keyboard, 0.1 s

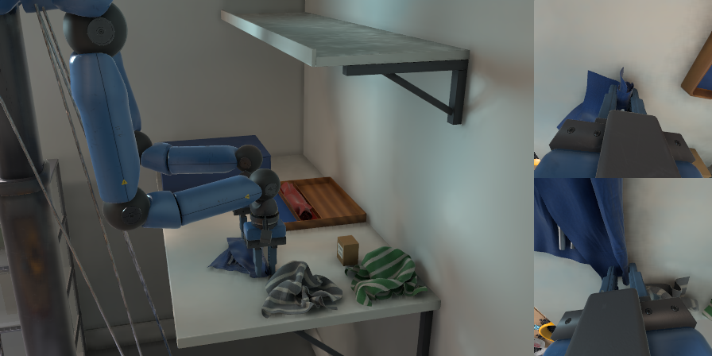R -13 692 1208, 0 100 -1, 97 0 23, 24. L -55 691 1398, 0 100 0, 97 0 22, 24. Base. Camera 709, 0 35 94, 100 1 0

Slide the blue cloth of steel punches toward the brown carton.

R> z4 L> z4
